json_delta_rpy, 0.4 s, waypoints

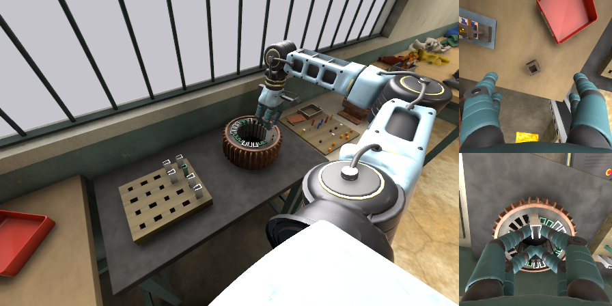R 361 -557 179, 0 4 -100, 3 100 4, 10, tips 18 -12 130, 19 14 131, -19 5 130, -19 -6 130. L 510 294 287, 0 0 -100, 0 -100 0, 112, tips 19 66 131, 19 -66 131, -19 -66 131, -19 66 131. Base. Head -49 46. Camera 105 -61 592, 45 -52 -72, -75 -66 0

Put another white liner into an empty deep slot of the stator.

{"right": {"position": {"x": -0.1, "y": 0.8, "z": -44.9}, "grip": 0.00, "thumb": {"thumb_x": 0.0, "thumb_y": 8.7, "thumb_z": -3.6}, "index": {"index_x": 0.0, "index_y": -14.5, "index_z": -6.0}, "middle": {"middle_x": 0.0, "middle_y": -12.4, "middle_z": -6.1}, "ring": {"ring_x": 0.0, "ring_y": 11.4, "ring_z": -5.9}}, "left": {"position": {"x": 0.1, "y": -0.2, "z": 0.1}}, "base": {"forward": 0.1, "left": 0.0, "turn_left": 0.0}, "head": {"pan": 0.2, "tilt": 0.0}}
